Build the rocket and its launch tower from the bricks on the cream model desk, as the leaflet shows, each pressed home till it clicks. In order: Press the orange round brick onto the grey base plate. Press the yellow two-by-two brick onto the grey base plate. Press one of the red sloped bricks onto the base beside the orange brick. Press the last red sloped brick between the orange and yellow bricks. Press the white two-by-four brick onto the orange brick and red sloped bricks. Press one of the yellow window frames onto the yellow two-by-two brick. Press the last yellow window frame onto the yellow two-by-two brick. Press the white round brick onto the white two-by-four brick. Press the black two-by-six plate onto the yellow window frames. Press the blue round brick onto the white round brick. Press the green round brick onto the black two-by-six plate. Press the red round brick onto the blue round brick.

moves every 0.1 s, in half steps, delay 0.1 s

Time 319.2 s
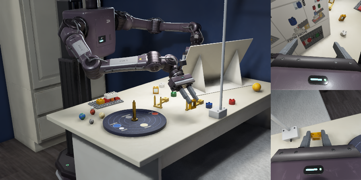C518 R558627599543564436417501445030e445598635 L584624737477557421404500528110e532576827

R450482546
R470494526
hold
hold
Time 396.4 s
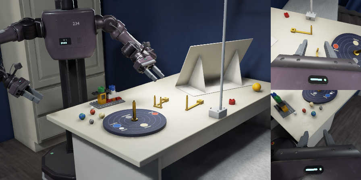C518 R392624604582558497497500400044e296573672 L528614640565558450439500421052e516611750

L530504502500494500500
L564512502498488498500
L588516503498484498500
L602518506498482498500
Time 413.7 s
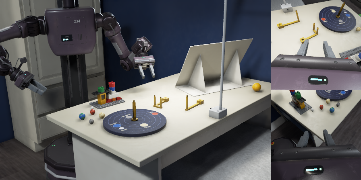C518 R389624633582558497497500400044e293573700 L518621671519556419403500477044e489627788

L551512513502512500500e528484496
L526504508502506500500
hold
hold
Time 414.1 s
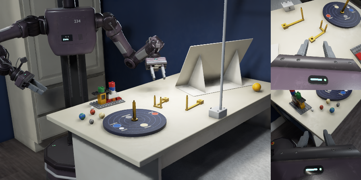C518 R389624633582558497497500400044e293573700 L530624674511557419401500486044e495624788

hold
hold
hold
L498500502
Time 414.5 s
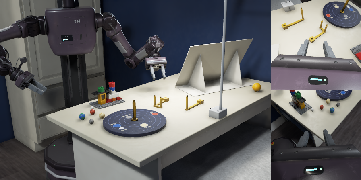C518 R389624633582558497497500400044e293573700 L530624674512558419401500486044e495624788

hold
hold
hold
hold
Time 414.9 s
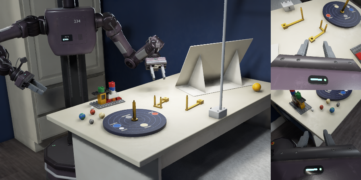C518 R389624633582558497497500400044e293573700 L529624674512558419401500486044e495624788

hold
hold
hold
hold
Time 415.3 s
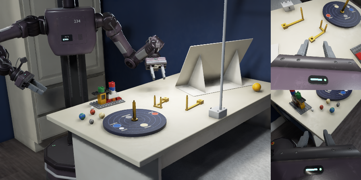C518 R389624633582558497497500400044e293573700 L529624674512558419401500486044e495624788

done
